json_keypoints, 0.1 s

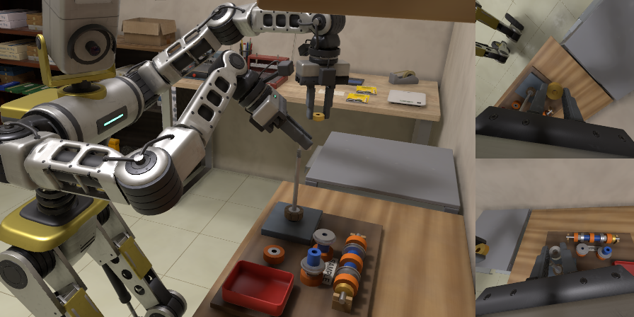R 535 33 229, 75 16 -64, 21 -98 1, 22. L 537 199 234, 0 0 -100, 90 44 0, 29. Base. Camera 648 -786 554, -27 87 -41, 95 31 2
{"right": {"points": [445.2, 14.5, 306.4, 530.6, 53.8, 229.0, 539.4, 13.1, 229.2]}, "left": {"points": [536.5, 198.9, 354.5, 558.9, 209.8, 234.6, 514.9, 188.2, 234.4]}, "base": [0.0, 0.0, 0.000]}

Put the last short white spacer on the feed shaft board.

{"right": {"points": [471.8, -16.8, 280.2, 559.6, 12.2, 203.0, 563.9, -7.7, 203.1]}, "left": {"points": [536.8, 198.3, 354.7, 546.2, 202.9, 234.7, 528.2, 194.0, 234.6]}, "base": [-0.1, 0.0, 0.000]}
